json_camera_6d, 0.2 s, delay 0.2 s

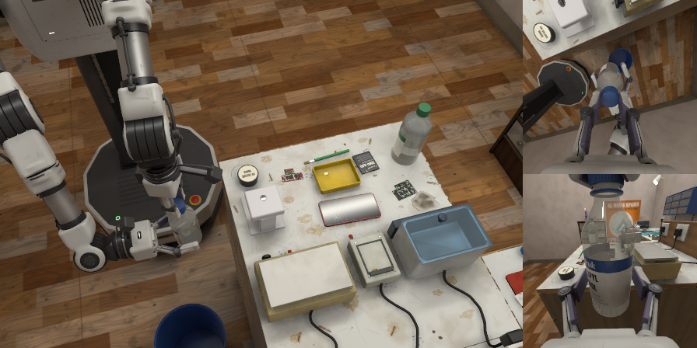R -155 122 1010, 97 -22 12, 25 81 -53, 72. L -171 59 903, 3 53 85, -13 84 -52, 28. Camera 1825, -1 -54 -84
{"right": {"position": [-0.155, 0.122, 1.010], "rotation": [-0.018, -0.541, -0.841, 0.245, 0.813, -0.528], "gripper": 0.072}, "left": {"position": [-0.171, 0.059, 0.903], "rotation": [0.991, 0.097, -0.094, -0.132, 0.842, -0.523], "gripper": 0.028}}

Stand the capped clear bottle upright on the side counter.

{"right": {"position": [-0.170, 0.126, 1.008], "rotation": [-0.017, -0.539, -0.842, 0.258, 0.811, -0.525], "gripper": 0.091}, "left": {"position": [-0.165, 0.048, 0.892], "rotation": [0.989, 0.108, -0.097, -0.143, 0.837, -0.528], "gripper": 0.000}}
